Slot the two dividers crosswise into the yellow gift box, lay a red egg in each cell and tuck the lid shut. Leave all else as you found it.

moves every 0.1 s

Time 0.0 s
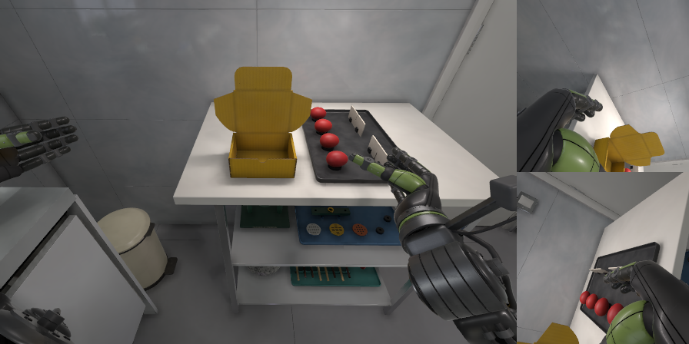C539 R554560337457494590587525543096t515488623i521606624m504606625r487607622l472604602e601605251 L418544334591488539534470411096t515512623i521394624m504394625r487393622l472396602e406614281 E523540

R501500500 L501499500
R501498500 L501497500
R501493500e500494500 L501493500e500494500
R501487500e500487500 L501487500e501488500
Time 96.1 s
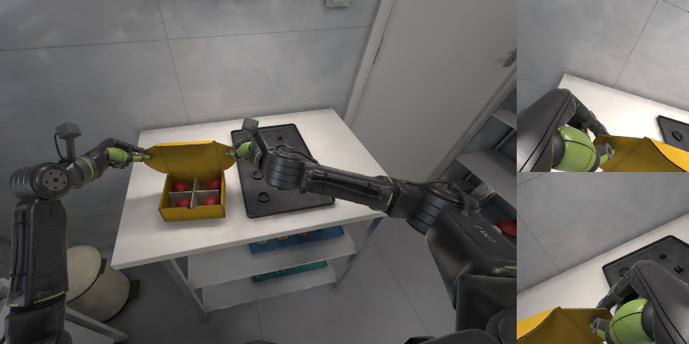C546 R483602370422554532538500593000t515537624i517550625m507544568r490540561l479539555e583588312 L428599366572554544552500415000t515460624i516447626m506456568r490460560l479460554e413615260 E487546

R496501484501518501500m500500498r499501498l500501499 L508501486501482500500
R492501484501519501500 L511501486501481499500
R489501484501519502500 L514501487501481498500e522514487
R486501484502518503500 L518501488502482498500e514510487
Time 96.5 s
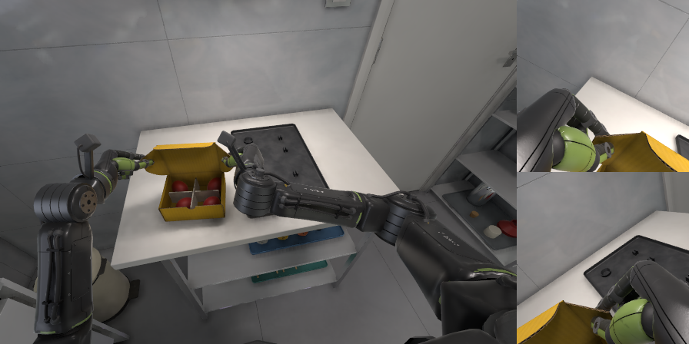C546 R481602364433553553562500578000t514539624i517551626m507544566r490541559l478540554e570596313 L430600361557553563574500433000t514458624i516446626m506456566r491459559l478459553e423622253 E487546

R483502485503518503500 L521502489504482498500e517510487
R480503486504518504500e450520490 L523503491505483497500e525510489
R482506485505514504500e459521484 L521506490505487497500e521509485
R486511482505507505500e476520482 L517511486506493497500e508508477
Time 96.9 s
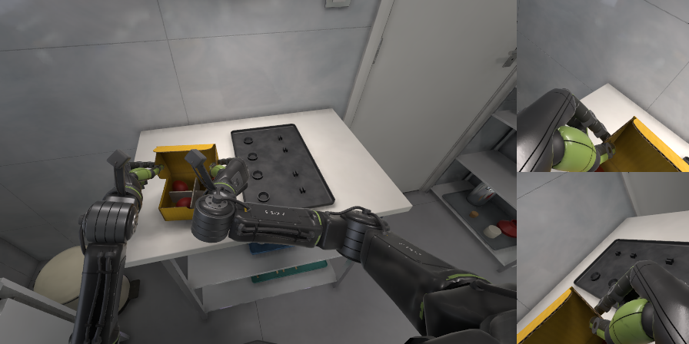C546 R475604359448545573581500558000t516537624i516555627m507544566r490541559l478540554e551604309 L438601356540545580589501455000t516459624i516443626m506456566r491459559l478459553e431627247 E487546

R491516481506501505500e493521480 L512515484507499496500e494506470
R496520482506497504500e505523477 L507520485506503496500e487504467
R499522485505494504500e514523475 L503523487506506496500e486502466
R502524488505492505500e521520475 L501524488506508496500e486500466
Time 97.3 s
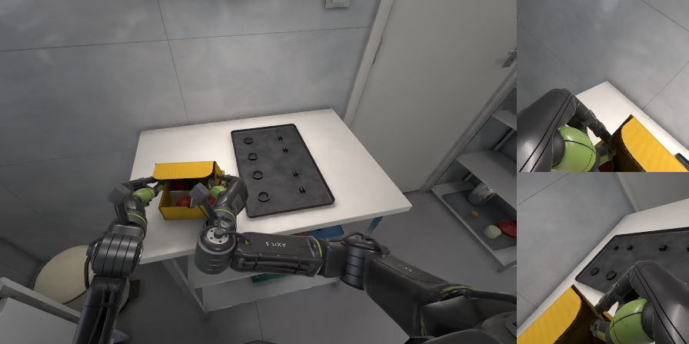C546 R474610353444535575580499560000t514535625i516557627m507544566r490541559l478540554e552613300 L439607350543535583589501454000t515461625i516443627m506456566r491459559l478459553e427629234 E487546

R504523491505491505500e525517476 L499524491506509496500e484497470
R505520494505490505500t503508498i501488496r500501500e526513478 L498522494505509496500
R504515496503492504500e520508484 L498517496503508497500
R501508498e510503492 L500509499
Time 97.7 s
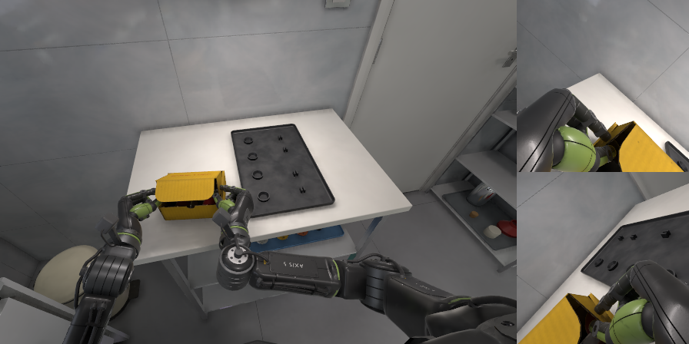C546 R476618349434525571573500568001t514534625i516556627m507544566r490542559l478540554e562619291 L438615347554525580583501444000t514463625i516443627m506456566r491459559l478459553e421627223 E487546

R500503499500498500500e504501498
hold
hold
hold
R499500499498495498500t501505499i501494498 L501501500498505501500t502495499i501505499
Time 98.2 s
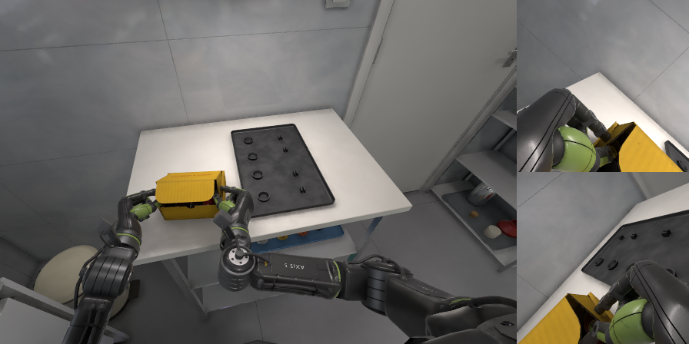C546 R476619349434525571573500569001t514534625i516556627m507544566r490542559l478540554e562619290 L438616347554525580583501444000t514463625i516443626m506456566r491459559l478459553e420627223 E487546

R499499499498491497500t500499500i500499500 L501501500497509502500t501500500i500501500
R499499499497488496500t500498500i500502500 L502500500496512504500t500502500i500498500
R500498499497486495500t500497499i500502499 L502499500496514505500t500503499i500497499
R501498499497485494500t500492499i499511498m500500502r500500502l500500501 L501498499496515505500t500508499i499492499m500500502r500500502l500500501
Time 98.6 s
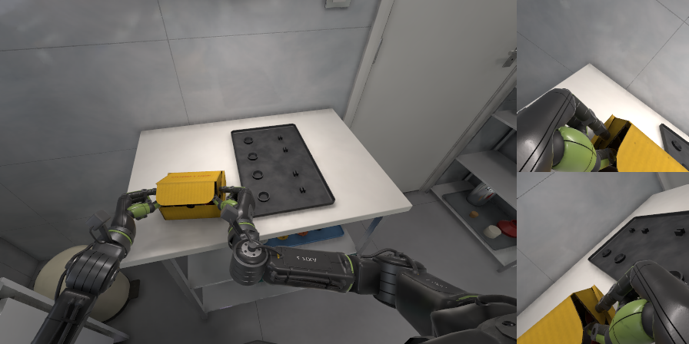C546 R476619348425532558561498579007t514530625i516559627m507544566r490542559l478540554e570616293 L439616346565532569572502431004t514467626i516439627m506456566r491459559l478459553e405620225 E487546

R501498498497485494500t501480498i500522496m500500505r500498503l501499503e523483513 L500498499495515505500t500520498i499480497m500500505r500501504l500500502
R502498499497485494500t501477499i500530493m500500502r500498503l501499504 L500497499495515505500t501523499i500473496m500500505r500501504
R502498499497485495500t501488500i501527494m500500502r500499503l501499503 L499497498496515505500t500515499i500476496m500500505r500500504l500500502
R502497498497486495500t500498500i500507500m500500504l500500502 L498497498496515505500t500505500i500493500r500500502
